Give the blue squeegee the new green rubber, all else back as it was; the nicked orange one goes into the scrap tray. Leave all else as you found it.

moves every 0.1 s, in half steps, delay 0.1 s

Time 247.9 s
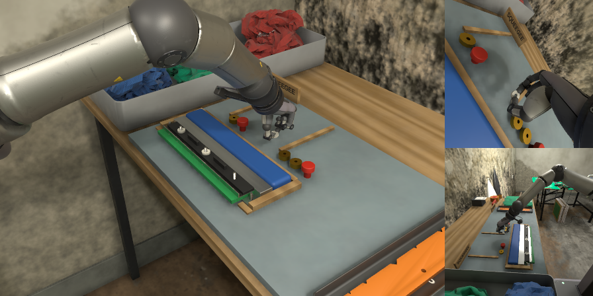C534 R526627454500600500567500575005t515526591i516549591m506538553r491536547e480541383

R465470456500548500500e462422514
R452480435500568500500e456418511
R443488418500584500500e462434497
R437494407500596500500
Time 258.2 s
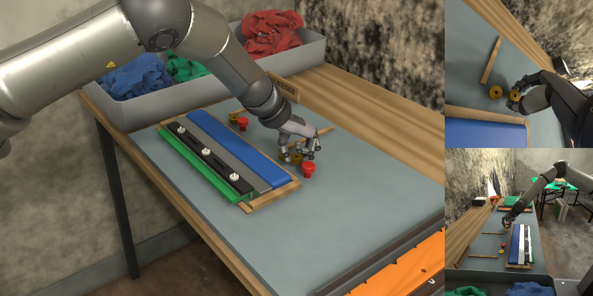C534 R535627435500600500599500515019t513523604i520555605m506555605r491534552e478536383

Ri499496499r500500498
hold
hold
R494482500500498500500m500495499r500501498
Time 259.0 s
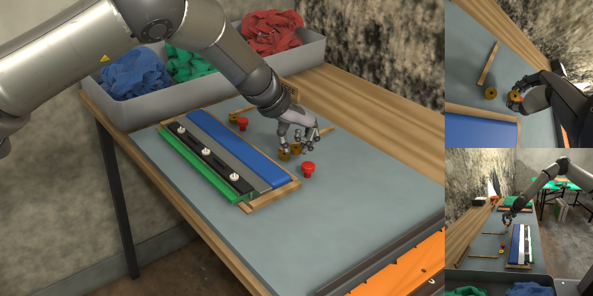C534 R533621434500600500598500519019t513522604i520555605m505554606r491535548e476531380

R396490453500426500500
R389496452500420500500t501511497i499495498m500495497
R390498456500422500500t501512496m500494497
R403500463501432501500t501513496i499494498
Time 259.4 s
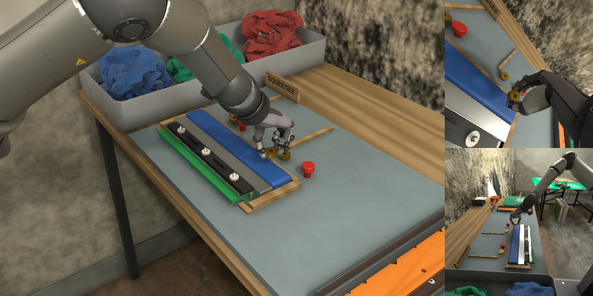C534 R518619427501600500584500554019t513522604i520554605m505554606r491536547e473526364

R420502468501444501500
R444506477499460501500
R464510485499474501500
R481508493
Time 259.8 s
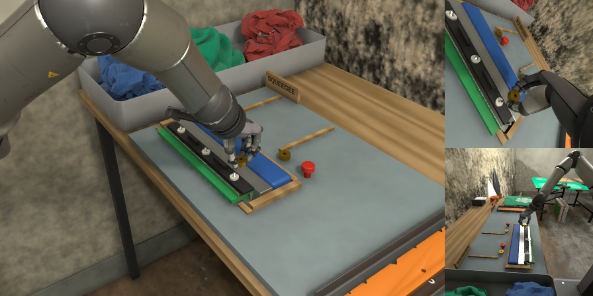C534 R505619421501600501561499579019t513523604i520555605m505554605r491536547e469524353

R490506499
hold
hold
R499498501
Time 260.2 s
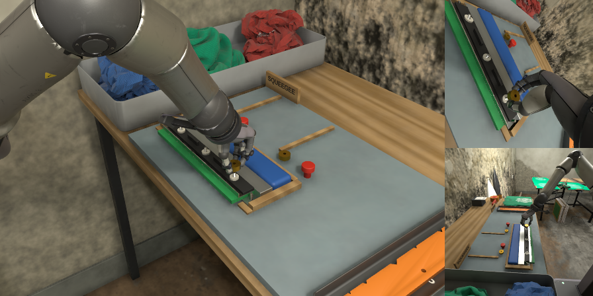C534 R502621420500600500556500583019t513523604i520555605m505554605r491536547e469524353

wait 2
R500502500
R500506500
R500508500
R500508500
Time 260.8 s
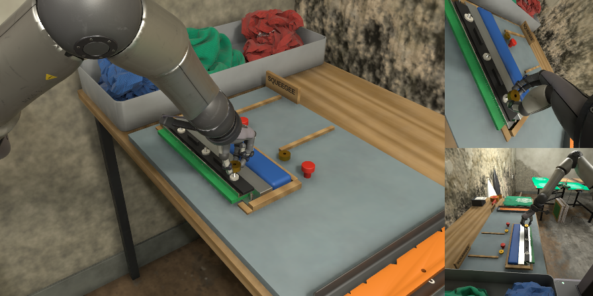C534 R503621420500600500556500583019t513523604i520555605m505554605r491536547e469524352

R499510501
R497508500
R497506500
hold
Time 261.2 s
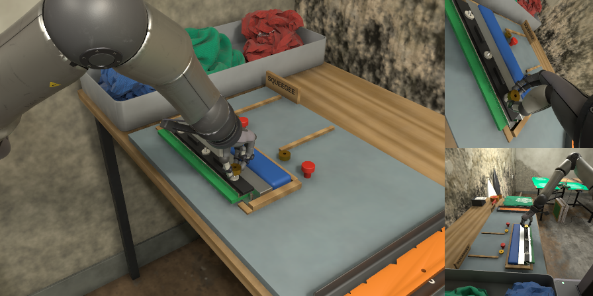C534 R503623420500600500556500583019t513523604i520555605m505554605r491536547e470527352

hold
hold
R499504501
R499506501500504500500
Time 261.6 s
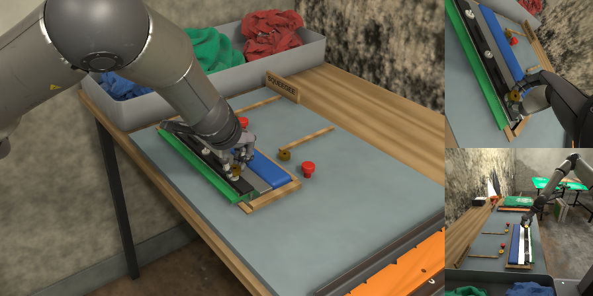C534 R503623420500600500556500583019t513523604i520555605m505554605r491536547e471527351

R499508501500518500500
R499504501500538500500
R499504499500562500500e515544476
R500504500500582500500
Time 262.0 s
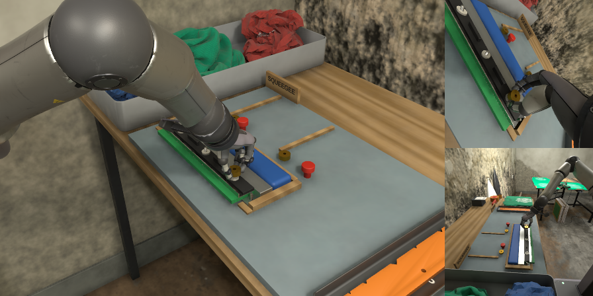C534 R502624420500600500566500575019t512523604i520554605m505554605r491536547e472531349

R500504500499594499500
R500502500499602499500
R499502499500604500500
R499502499500598500500t501509498i499496499m500495499
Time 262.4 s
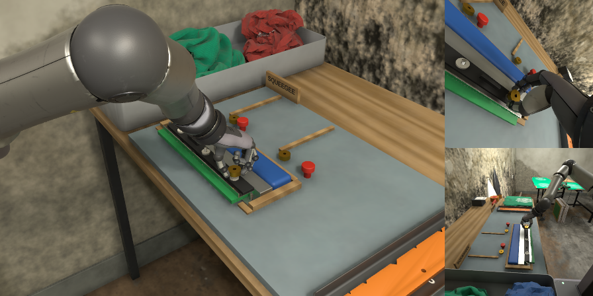C534 R503624420500600500594500534019t512523604i520554605m505554605r491536547e475535350

R500500500499570499500t500503500i500499500m500498500
R500498500499540499500t500499500i500501500m500501500
R503498500t500498500i500502500m500502500
R506500500t500497500i500504500m500504500
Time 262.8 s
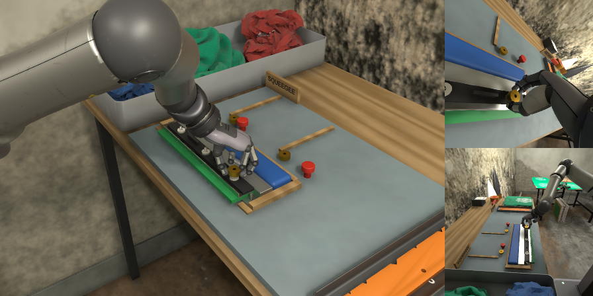C534 R503624420500600500600500497021t512521604i520555605m505555605r491536547e477535360

R508498500t500497500i500505500m500505500
R510500501t501493500i500508500m500509500r500499504
R513498501t501493500i500507500r500498505
R514500503t501494500r500498506
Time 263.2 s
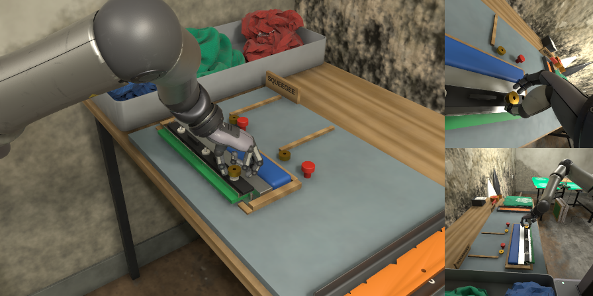C534 R504624420500600500600500496035t512514604i520562605m505562605r491535549e477535360

R516502510t501496500m500503500r500499504
R517504517r500500503
R522502518t501501500r500500502
R526500514t502504500
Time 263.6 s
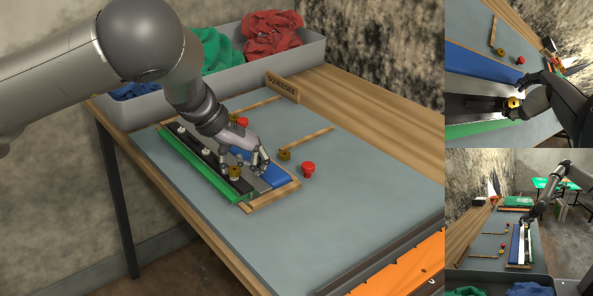C534 R507624421500600500600500496048t512505604i520565605m505566605r491534554e478535362

R528500505501502499500t501507500r500500501
R530500495t501511500
R528500485t499514500
R521500475t496516500
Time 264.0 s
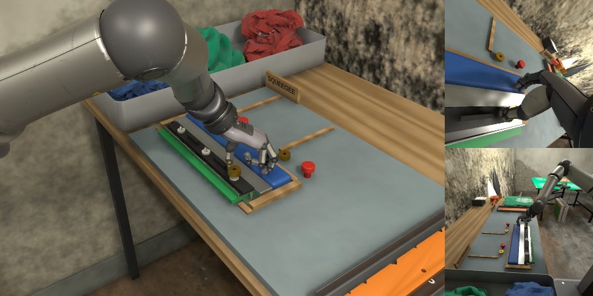C534 R511624423500600501600500495049t518504604i520565605m505566605r491534555e478536363

R508500472t493513499
R494500469499502501500t490511499
R481500474t490504499
R471500484t493499500
